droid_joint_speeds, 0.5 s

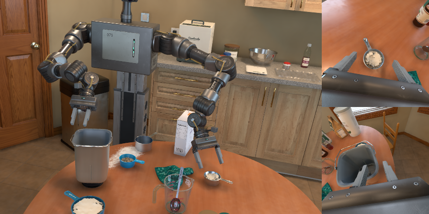R joints 67 4 -65 80 -55 -67 -67, 701 25 253, 78 11 -62, 15 -99 1, 43. L joints 78 65 -117 93 -29 -47 -33, 554 593 87, 54 46 -71, 65 -76 0, 103. Torso joints 780. Camera 1870 606 868, -91 -18 -38, -23 97 8

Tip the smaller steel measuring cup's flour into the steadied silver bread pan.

[0.02, -0.01, -0.20, -0.14, 0.27, 0.10, -0.08, 0.61, -0.14, -0.37, 0.38, -0.39, -0.99, -0.08, 1.04, 0.06, 0.000]
